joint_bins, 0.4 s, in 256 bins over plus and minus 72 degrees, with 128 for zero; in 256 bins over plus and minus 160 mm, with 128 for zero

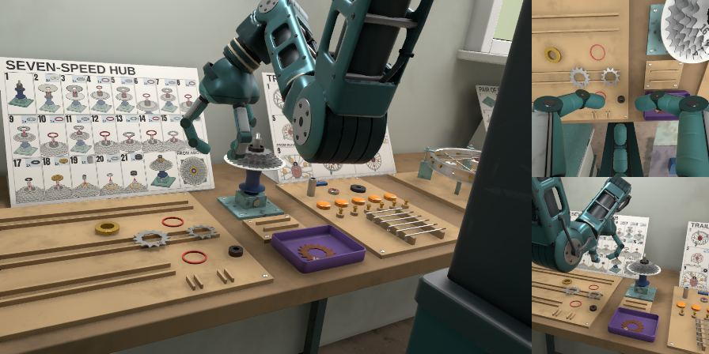R joints 15 11 112 38 -104 125, 448 -29 155, 0 -1 -100, -56 -83 0, 46, tips 0 -33 139, 27 15 136, -26 15 136. Torso joints 776. Base. Camera -198 317 367, 79 -53 -32, -52 -84 11

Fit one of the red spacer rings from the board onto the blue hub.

122 118 129 126 138 126 83 128 128 125 131 130 129 124 130 129 128 128 128 128
